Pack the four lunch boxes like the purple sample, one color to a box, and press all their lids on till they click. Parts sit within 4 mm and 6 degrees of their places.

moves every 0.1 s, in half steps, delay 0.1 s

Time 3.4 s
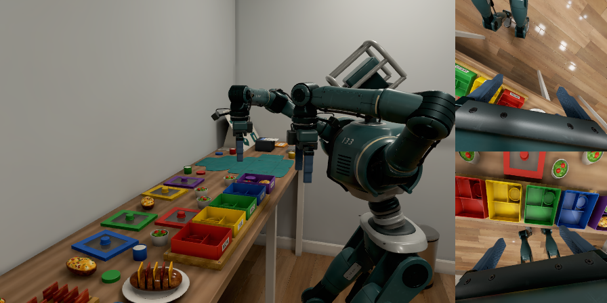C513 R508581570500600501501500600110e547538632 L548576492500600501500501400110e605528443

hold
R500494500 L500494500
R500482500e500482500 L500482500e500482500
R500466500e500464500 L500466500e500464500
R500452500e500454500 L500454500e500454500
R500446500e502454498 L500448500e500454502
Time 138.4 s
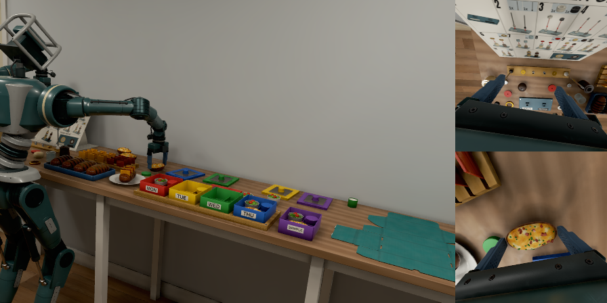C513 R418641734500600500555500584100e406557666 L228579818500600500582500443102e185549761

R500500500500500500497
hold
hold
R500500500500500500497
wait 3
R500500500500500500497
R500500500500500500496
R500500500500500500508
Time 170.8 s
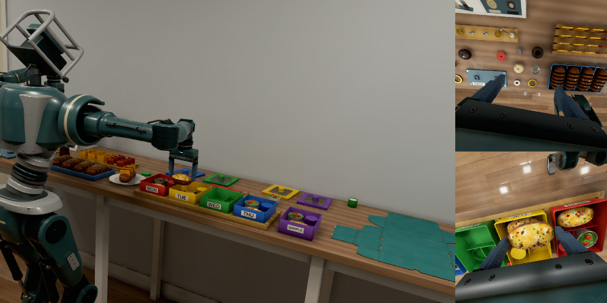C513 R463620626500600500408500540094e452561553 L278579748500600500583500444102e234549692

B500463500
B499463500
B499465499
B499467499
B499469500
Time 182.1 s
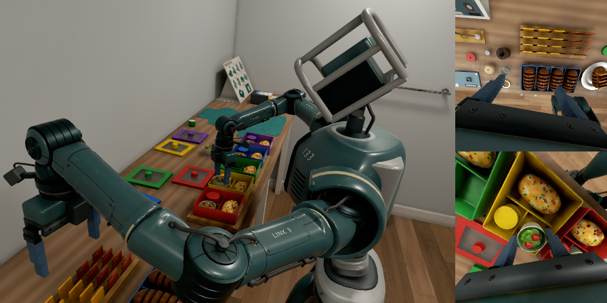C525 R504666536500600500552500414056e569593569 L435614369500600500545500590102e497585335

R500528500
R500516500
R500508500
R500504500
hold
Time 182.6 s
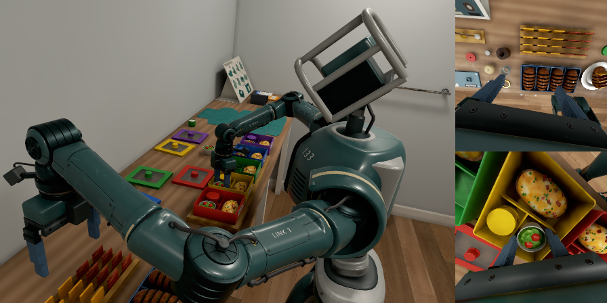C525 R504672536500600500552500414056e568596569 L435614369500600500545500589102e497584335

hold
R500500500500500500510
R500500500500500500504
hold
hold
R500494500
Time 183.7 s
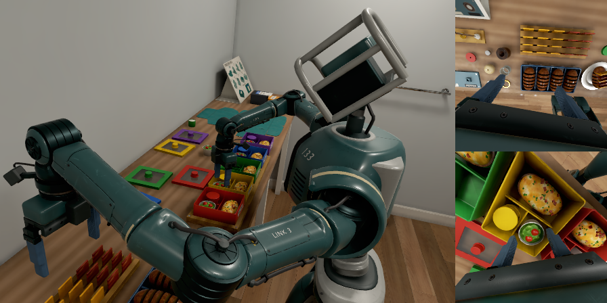C525 R504665536500600500552500415060e569594569 L435614369500600500545500589102e497585335

R460458544500464500500
R440484570500450500500e472492492
R428512584500444500500e455498487
R426532584500442500500
R436542572500448502500
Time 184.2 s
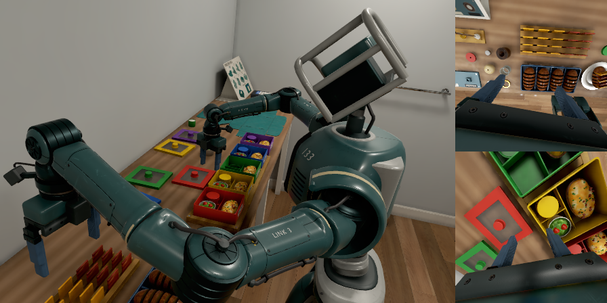C525 R490659552500600499582499442060e564591568 L435614369500600500545500589102e497585335

R448546558502456502500
R464540540502466502500
R479528523500478502500
R490516512500490502500
R495508505502496502500
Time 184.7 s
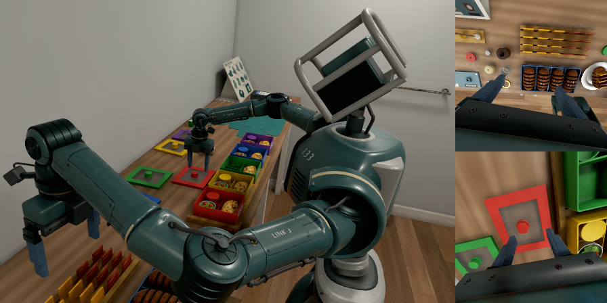C525 R480669564500600499596499471060e553596564 L435614369500600500545500589102e497585335

hold
hold
hold
hold
R493506507500500500482
R484512515
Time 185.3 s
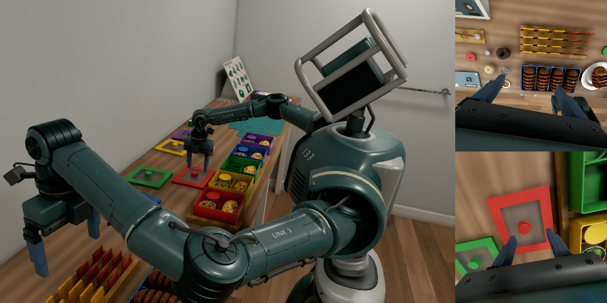C525 R480670564500600500596500472060e552597563 L435614369500600500545500589102e497585335

R484520513
R489524510
R495526505
R498528502
R500524500500500500500
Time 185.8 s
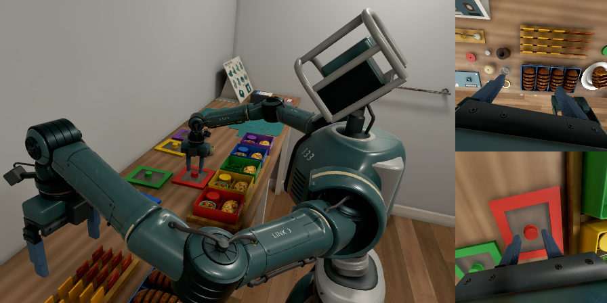C525 R477675567500600500596500472042e548600561 L435614369500600500545500589102e497585335

R502516500
hold
hold
hold
R498500500500500500468
hold
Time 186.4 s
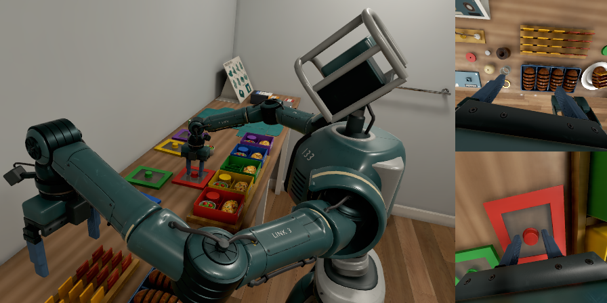C525 R477678567500600500596500472042e548602561 L435614369500600500545500589102e497585335

R500500500
hold
hold
hold
R500492500
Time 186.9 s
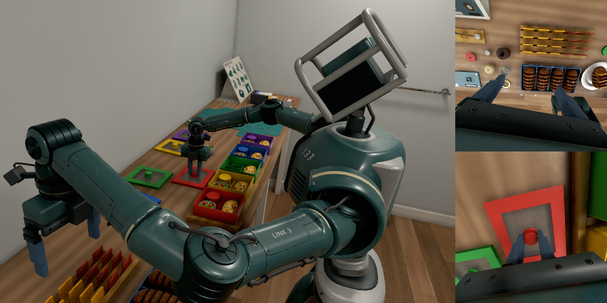C525 R477678567500600500596500472026e548602561 L435614369500600500545500589102e497585335

R500480500
R500466500
R500454500
R500444500
R500436500
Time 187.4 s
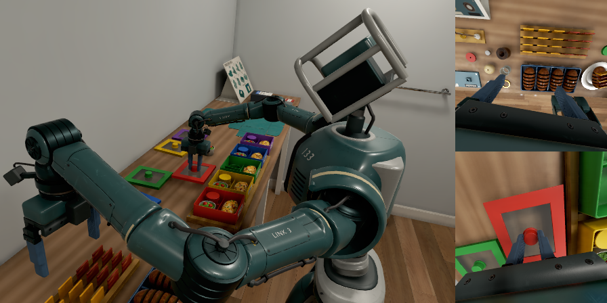C525 R477670567500600500596500472026e549599561 L435614369500600500545500589102e497585335

R510438484500512500500
R526446460500536500500e526466514
R541460437500556498500
R553474421498568498500
R556486415498572498500
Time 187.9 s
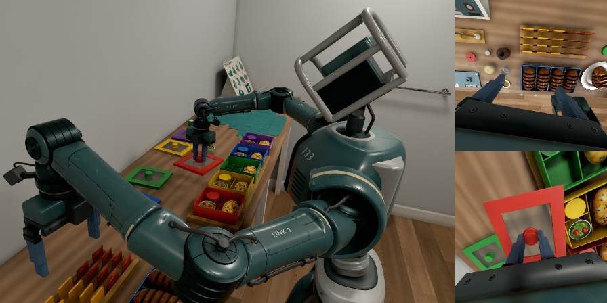C525 R483656557500600500583500445026e555591565 L435614369500600500545500589102e497584335

R557490412498572498500
R557494410498574498500
R557498410500574498500
R557502410500574498500
R557504412498574498500e500494498
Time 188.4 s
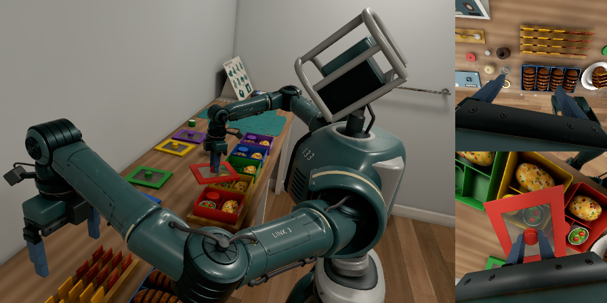C525 R498655533500600501530501405026e563590568 L435614369500600500545500590102e497584335

R551508421498568498500e496496499
R544510431500558498500e490500498
R535510448500544498500e490500498
R521508468500528498500e491498497
R509506482498516500500
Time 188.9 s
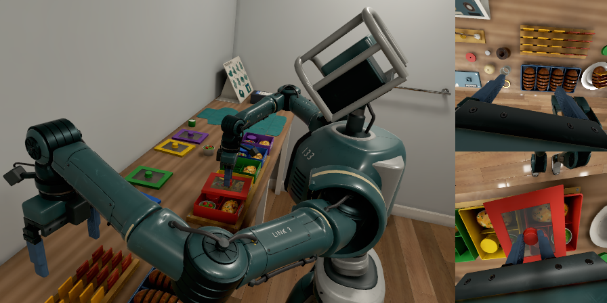C525 R510657515500600500479500402026e562589567 L435614369500600500545500589102e497584335

hold
hold
R502500500
hold
R500500500
hold
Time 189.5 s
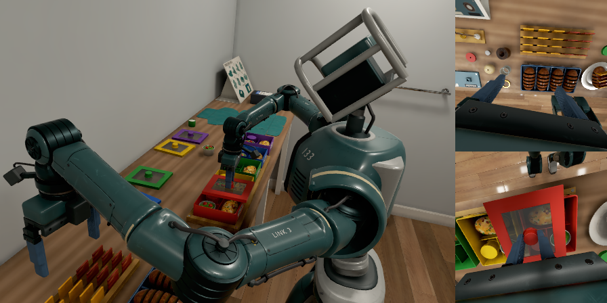C525 R511657514500600499474499403026e562589567 L435614369500600500545500589102e497584335

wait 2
R487502484
R475506465502502500500
R468510460
R470512464
R480516475
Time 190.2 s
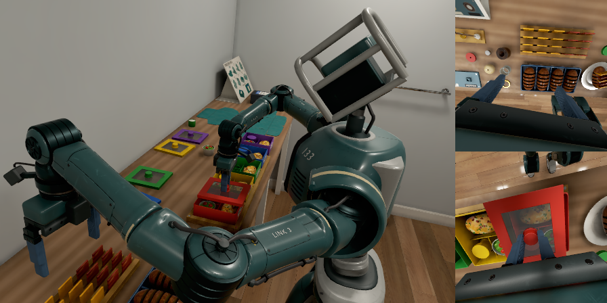C525 R506659508500600501473501404026e554589564 L435614369500600500545500589102e497584335

R489518483
R495516493
R498514498
R500512500
R500510500
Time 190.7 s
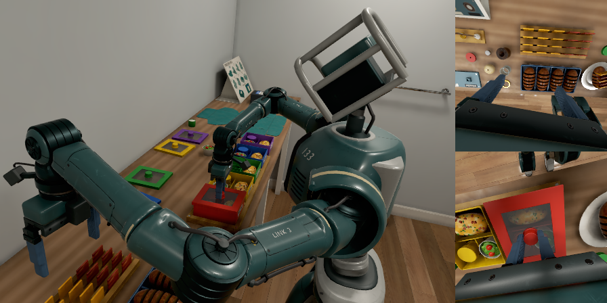C525 R503663504500600500473500404026e548591561 L435614369500600500545500589102e497584335

R500508500
R500508502
R500512502
R500514502
R500518502498500498500
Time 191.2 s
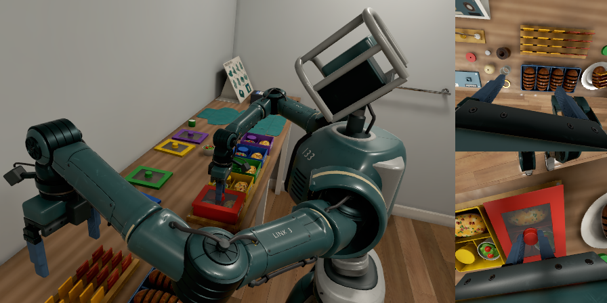C525 R503664504499600501473501404026e548592561 L435614369500600500545500589102e497584335

R500522502
R500524502
R500528502
R500526502
hold
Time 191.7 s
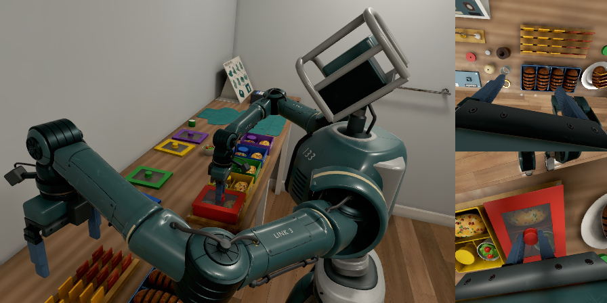C525 R503665504500600501473501404026e548592561 L435614369500600500545500589102e497584335

R500516502
R500506502
R500504502
hold
hold
hold
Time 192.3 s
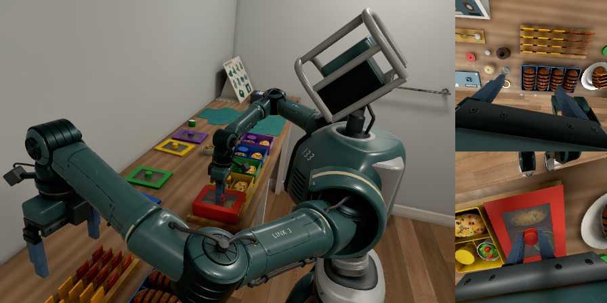C525 R503664504500600501473501404026e548592561 L435614369500600500545500590102e497584335

R500500500500500500500
hold
hold
hold
R500500500500500500514
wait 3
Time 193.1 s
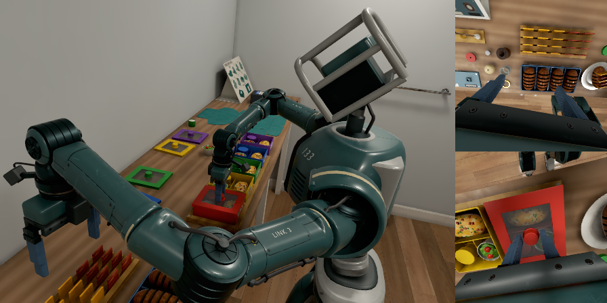C525 R503664504500600501473501404040e548592561 L435614369500600500545500589102e497584335

hold
R500484502
R500462500498498500500
R487456492497480496500
R470464478499456494500
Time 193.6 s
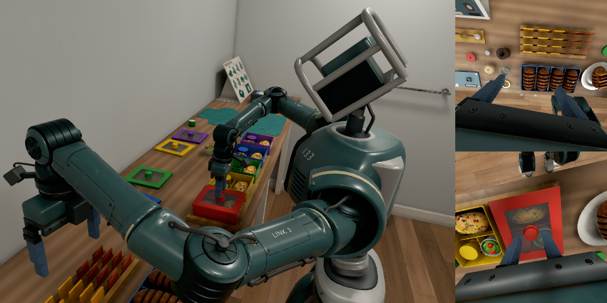C525 R503659504500600500475500403040e549590561 L435614369500600500545500589102e497584335

R453478469501438492500
R444488462501426492500
R441496460500420490500
R441502460502420490500e434496435
R439506461505420491500
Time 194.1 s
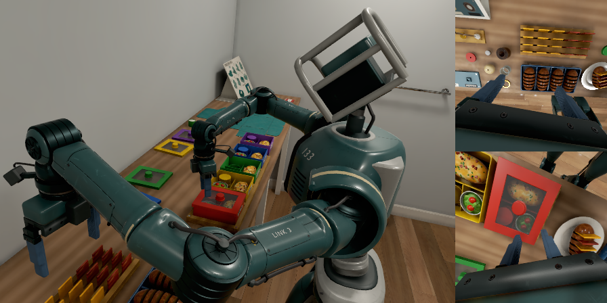C525 R489655495509600503538500407040e535589551 L435614369500600500545500590102e497584335

R440508463507420495500
R440512463507420495500
R438514465507420495500
R438518465510420497500
R438520465510420498500
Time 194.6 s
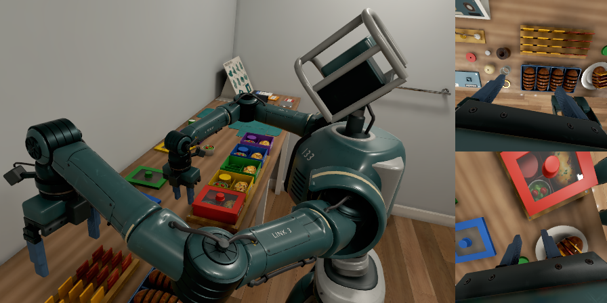C525 R474657486509598516587500451040e519590531 L435614369500600500545500589102e497585335

R438524463510418500500
R438526465510418500500
R438532465509420503500
R440536467509422505500
R449538469509428507500
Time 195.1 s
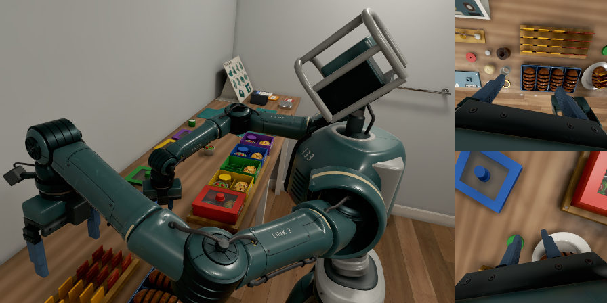C525 R456665475492596527595499530040e512594513 L435614369500600500545500589102e497585335

R458536474507436507500
R469526480505452505500
R482518489502470502500
R491510495500486502500
hold
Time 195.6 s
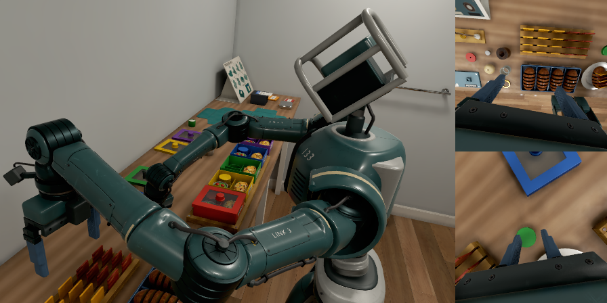C525 R447672470477594525572499569040e511599506 L435614369500600500545500589102e497585335

hold
hold
hold
R498506488500500500520
R495512479
R495518479
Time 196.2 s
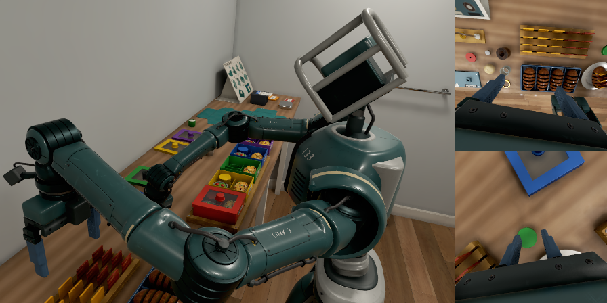C525 R446673469476594525572500569045e511599505 L435614369500600500545500589102e497585335

R496522486
R499526494
R502524498
R500518500
R500510500
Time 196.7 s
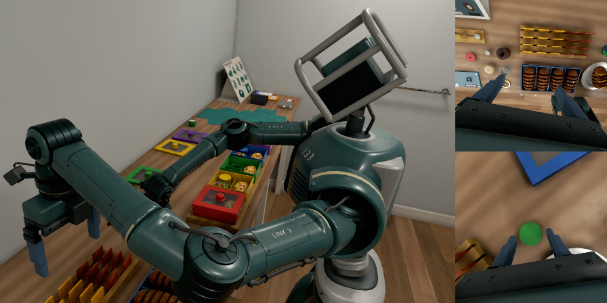C525 R446679466476594525572500569060e511603501 L435614369500600500545500589102e497585335

R500504500
hold
hold
hold
R500500500500500500478
hold
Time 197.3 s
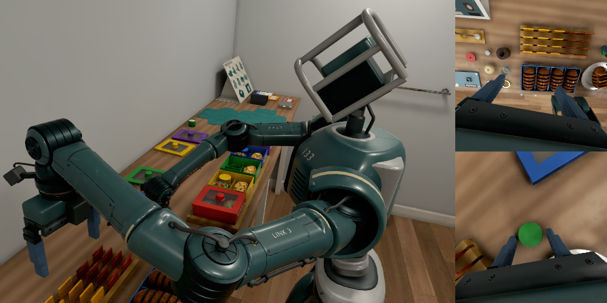C525 R446680466476594525572500569060e511604500 L435614369500600500545500589102e497585335

hold
hold
hold
hold
R500492502
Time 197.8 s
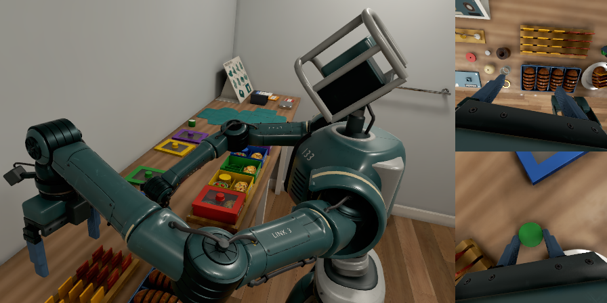C525 R446680466476594525572500569047e511604500 L435614369500600500545500589102e497585335

R501478506
R503462530500502500500
R508454568500504500500
R511454599500508498500
R514462619500508498500
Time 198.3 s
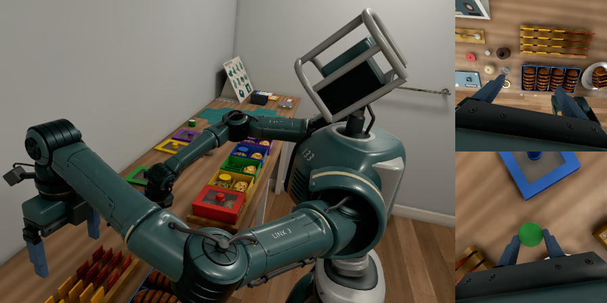C525 R447672476476594525573500568047e511599508 L435614369500600500545500589102e497585335

R515472625500508500500
R515476627500508500500
R515480627500508500500
R517484627500508500500e546478574
R517488627500508500500e547486568
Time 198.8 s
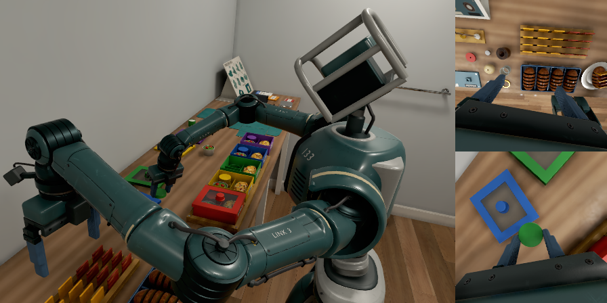C525 R451665506478594526578501563047e521592534 L435614369500600500545500589102e497585335

R515488627500508500500e548492562
R516490629502508500500
R516492629502508500500
R513494627500508500500
R515498627500508500500
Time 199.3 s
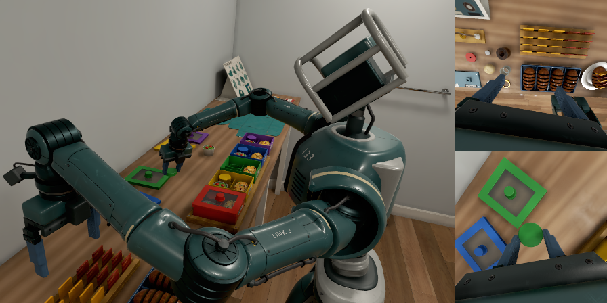C525 R456662541480594528582500557047e534590550 L435614369500600500545500590102e497585335

R515498627500508500500
R515500627502508500500
R514504617502508500500
R513508599500506500500
R509506573500504502500
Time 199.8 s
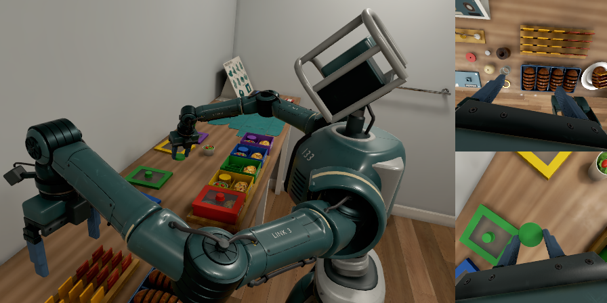C525 R460662575483594529586500551047e542593557 L435614369500600500545500589102e497585335

R505504548502504502500
R502502524
R499500508
R500500502
hold
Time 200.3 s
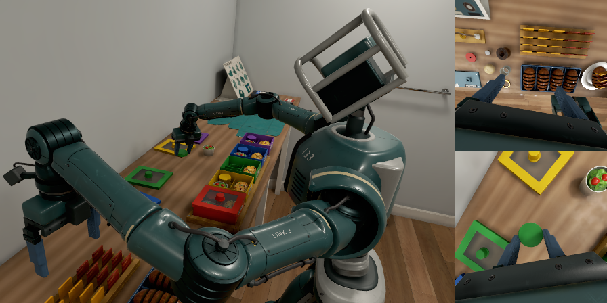C525 R462663587483594530587500549047e543595557 L435614369500600500545500590102e497585335

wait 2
B500498500
B498492500
B496483500
B494476500
R501502504498500500500 B493472500
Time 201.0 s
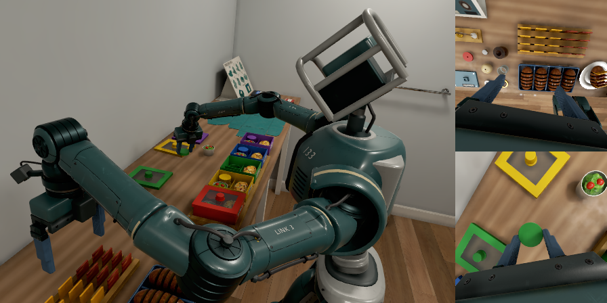C525 R464663591483594530587500548047e544595561 L437614373500600500545500590102e499585338

B494473500
B495478500
B497486500
hold
B500498500
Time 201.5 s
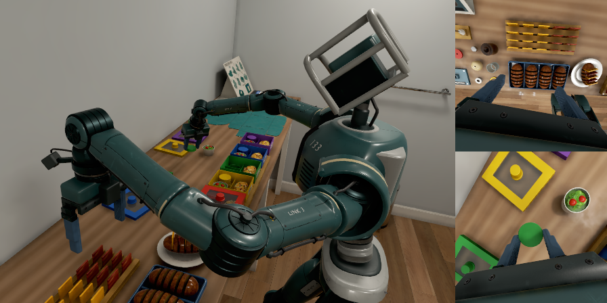C525 R470663601483594529587501548047e551595572 L443614384500600500545500589102e505585349

B501497500
B503493500
B504489500
B504486500
B505483500
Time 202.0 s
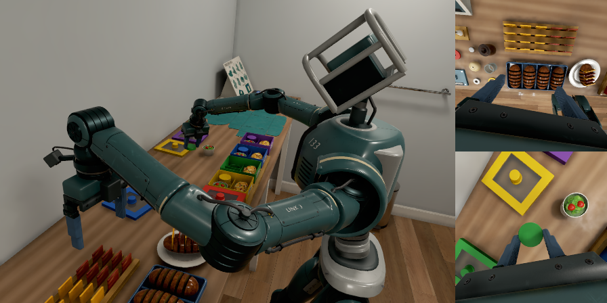C525 R469663605483594530587500549047e550595575 L443614388500600500545500589102e505585352

B506481500
B507478500
B508476499
B508474499
B509472500
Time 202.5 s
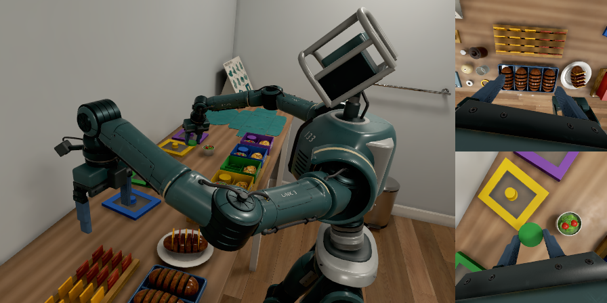C525 R469663617483594530588500548047e550595586 L442614400500600500545500589102e504585364

B510469500
R500500500 B511467500
B511466500
B511465500
B512463500
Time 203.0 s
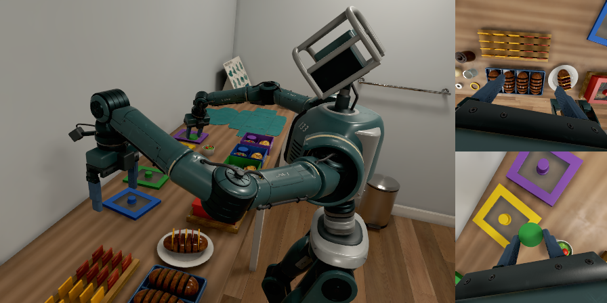C525 R469663635483594530588500548047e550595604 L442614418500600500545500589102e504585382

B512462500
B512461500
B512461500
B513460500
B513461500
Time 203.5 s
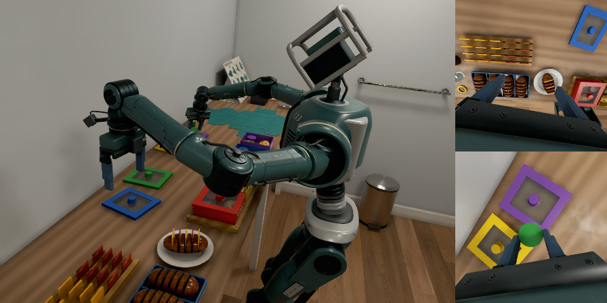C525 R468663657483594530588500548047e549595626 L441614440500600500545500589102e503585403

B513461500
B513461500
B512461500
B512462500
B512463499
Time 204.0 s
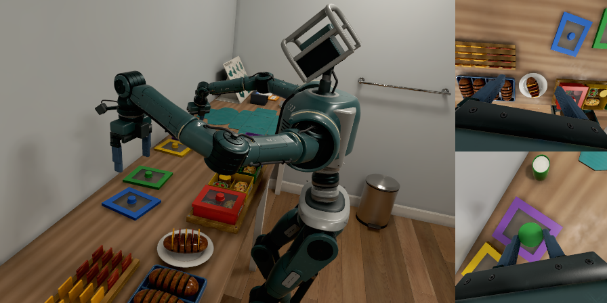C525 R468663680483594530588500548047e549595648 L440614463500600500545500589102e503585426

B512465499
B511466500
B510467500
B510469500
B509471500
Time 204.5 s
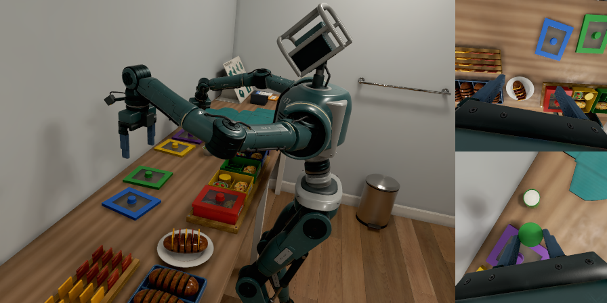C525 R467663700483594530588500548047e548595668 L440614483500600500545500589102e502585446

B509474500
B508476500
B507478500
B506481500
B505483500
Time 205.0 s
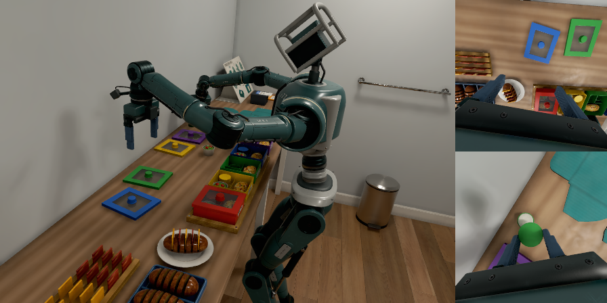C525 R467663714483594530588500548047e548595683 L439614497500600500545500589102e501585461

B504486500
B504490500
B503493500
B502495500
hold
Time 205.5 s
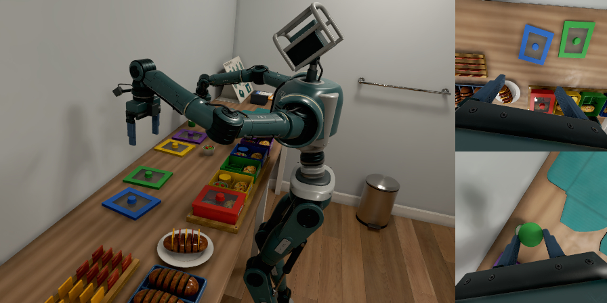C525 R466663720483594530588500548047e547595690 L439614503500600500545500589102e501585468

hold
hold
hold
hold
hold
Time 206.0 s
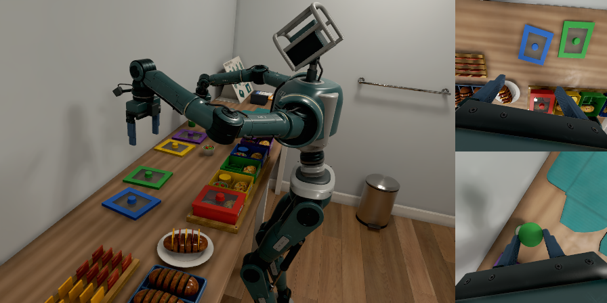C525 R466663720483594530588500548047e547595691 L439614503500600500545500589102e501585469

R485510494
R470522488
R468534489
R479538493
R490530498
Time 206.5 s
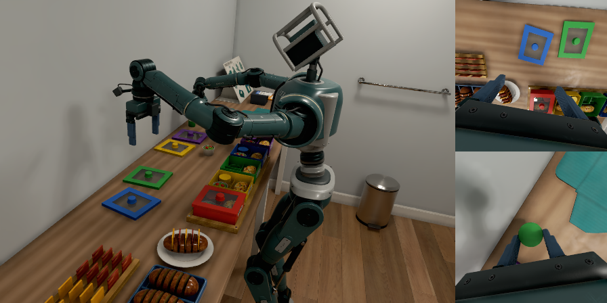C525 R461669719484594530588500548047e542598687 L439614503500600500545500589102e501585469

R496518499
R500510500
R500510500
R500508500
R500510500
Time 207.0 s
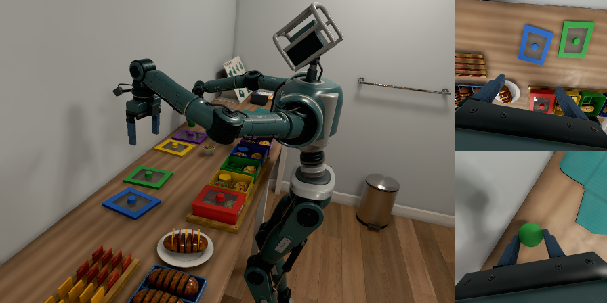C525 R460673719483594530588500548047e540602685 L439614503500600500545500589102e501585469

R500514500
R502516500
R502520500
R502524500
R502526500
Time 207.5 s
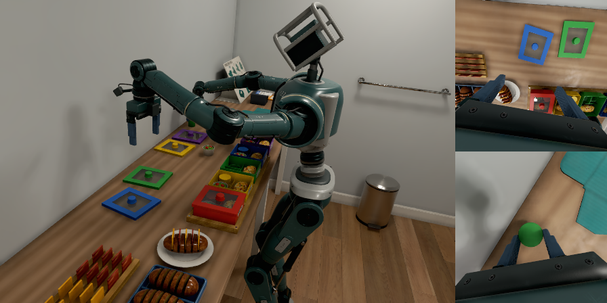C525 R460673719483594530588501548047e540602684 L439614503500600500545500589102e501585469

R502530500
hold
R502528500
R502518500
R502510500
R502508500
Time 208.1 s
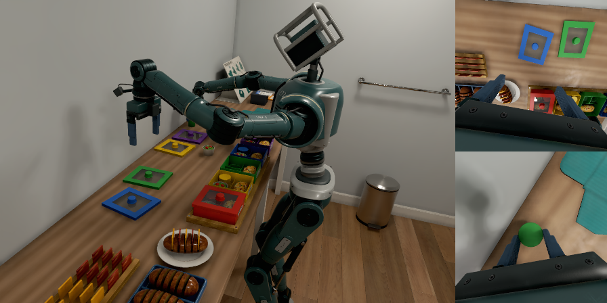C525 R460673719483594530588501548047e540602684 L439614503500600500545500589102e501585469

hold
hold
R502514500
R500518500
R502524500
R502528500
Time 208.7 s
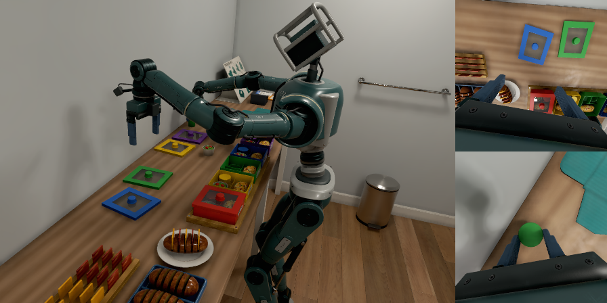C525 R460673719483594530588501548047e539602684 L439614503500600500545500589102e501585469

R502532500
R502534500
R502536500
R502532500
R502520500
